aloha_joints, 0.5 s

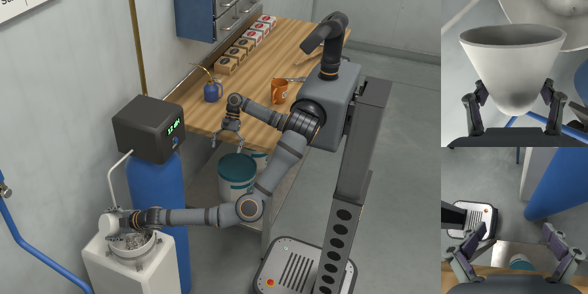R joints 10 -8 94 28 -104 93, 459 -41 873, -5 57 -82, 100 9 0, 106. L joints 14 42 61 69 -23 15, 646 566 915, 88 11 -47, -43 64 -64, 82. Torso joints 777. Camera -183 1319 2135, 34 -69 -64, -90 -43 -1
[0.244, 0.733, 1.060, 1.212, -0.396, 0.254, 0.77, 0.166, -0.146, 1.643, 0.481, -1.820, 1.630, 1.00, 0.777]

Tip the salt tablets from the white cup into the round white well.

[0.243, 0.731, 1.065, 1.199, -0.397, 0.268, 0.64, 0.166, -0.146, 1.643, 0.481, -1.820, 1.630, 1.00, 0.777]
